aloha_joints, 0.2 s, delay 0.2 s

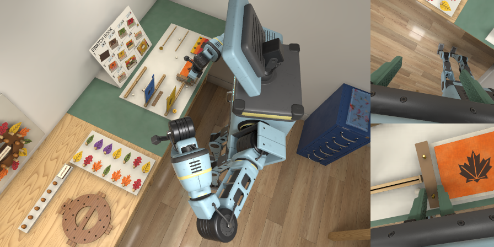R joints 22 64 -46 131 36 -82 -107, 313 -318 858, 26 -8 -96, -27 -96 1, 21. L joints 124 71 -81 128 118 -110 62, 283 319 1229, 0 0 -100, 0 -100 0, 110. Torso joints 514. Base. Camera 260 647 2120, 2 -46 -89, -98 -16 6
[2.158, 1.246, -1.409, 2.228, 2.064, -1.925, 1.085, 1.00, 0.389, 1.110, -0.802, 2.281, 0.626, -1.429, -1.861, 0.19, 0.514, 0.000, 0.000, 0.000]

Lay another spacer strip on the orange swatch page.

[2.158, 1.245, -1.410, 2.227, 2.063, -1.925, 1.085, 1.00, 0.393, 1.112, -0.800, 2.268, 0.637, -1.419, -1.873, 0.00, 0.513, 0.000, 0.000, 0.000]
